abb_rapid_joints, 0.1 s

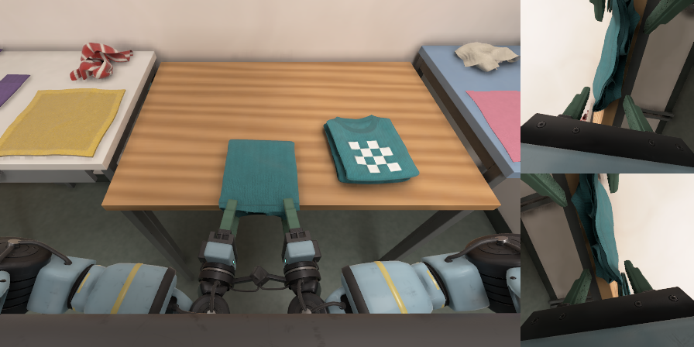R joints 73 26 -112 111 -50 -94 18, 445 -61 3, 99 13 -5, 5 0 100, 60. L joints 72 27 -112 111 -51 -92 17, 443 60 3, 99 -15 -4, -4 0 -100, 60. Torso joints 415. Base. Head 0 54. Camera 183 0 512, 59 0 -81, 0 -100 0
T_ROB_R: MoveAbsJ [72.5,25.7,-111.9,110.9,-50.0,-93.7,17.5], vmax, fine, tool0;
T_ROB_R: g_MoveTo 60.2;
T_ROB_L: MoveAbsJ [71.9,26.6,-111.6,111.2,-51.2,-92.0,17.2], vmax, fine, tool0;
T_ROB_L: g_MoveTo 60.3;
Set_torso [415.0];
Set_base [0.0,0.0,0.0];
Set_head [-0.1,54.0];

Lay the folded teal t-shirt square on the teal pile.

T_ROB_R: MoveAbsJ [72.7,25.8,-111.7,110.8,-49.8,-93.3,17.6], vmax, fine, tool0;
T_ROB_L: MoveAbsJ [72.8,26.3,-112.4,110.8,-50.9,-92.3,17.9], vmax, fine, tool0;
Set_base [-0.2,0.0,0.0];
